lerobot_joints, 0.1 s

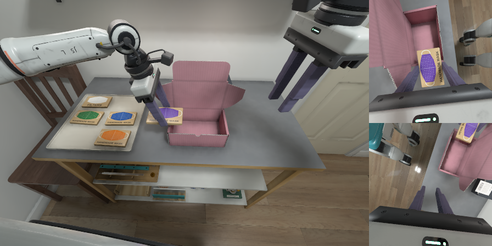R joints 134 34 -121 94 -53 84 -59, 457 -175 265, -1 4 -100, 95 30 0, 35. L joints 92 42 -90 96 -83 78 -30, 501 139 127, 6 -25 -97, -99 -12 -3, 76. Torso joints 356. Base. Camera 147 12 502, 65 10 -76, 16 -99 0
{"right_j1.pos": 133.6, "right_j2.pos": 34.2, "right_j3.pos": -120.9, "right_j4.pos": 94.3, "right_j5.pos": -53.3, "right_j6.pos": 83.8, "right_j7.pos": -59.0, "right_grip.pos": 28, "left_j1.pos": 91.8, "left_j2.pos": 42.2, "left_j3.pos": -89.6, "left_j4.pos": 96.2, "left_j5.pos": -82.8, "left_j6.pos": 77.7, "left_j7.pos": -30.0, "left_grip.pos": 60, "t1.pos": 356.3, "forward.pos": 0.0, "left.pos": 0.0, "turn_left.pos": 0.0}

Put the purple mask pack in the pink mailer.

{"right_j1.pos": 134.2, "right_j2.pos": 35.6, "right_j3.pos": -123.0, "right_j4.pos": 94.9, "right_j5.pos": -53.6, "right_j6.pos": 82.9, "right_j7.pos": -53.2, "right_grip.pos": 24, "left_j1.pos": 92.6, "left_j2.pos": 34.1, "left_j3.pos": -90.8, "left_j4.pos": 92.2, "left_j5.pos": -83.2, "left_j6.pos": 76.0, "left_j7.pos": -26.1, "left_grip.pos": 56, "t1.pos": 353.9, "forward.pos": 0.0, "left.pos": 0.0, "turn_left.pos": 0.0}
